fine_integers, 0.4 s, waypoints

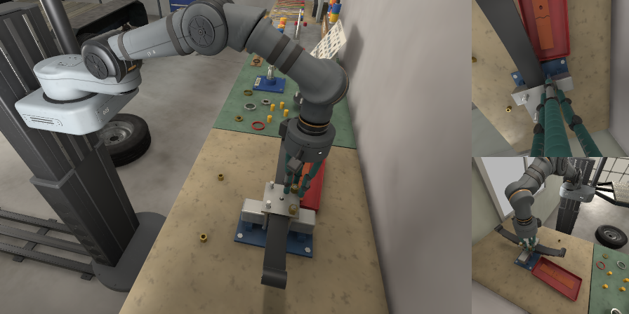R 702 -80 160, -1 0 -100, 90 43 -1, 28. Base. Camera 633 -539 669, -14 72 -68, 98 21 2
70244,-7994,15958,-16777,-26498,64,2821,0,0,0

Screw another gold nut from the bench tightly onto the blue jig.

70251,-7975,15954,-15539,-27253,78,1430,4,1,0
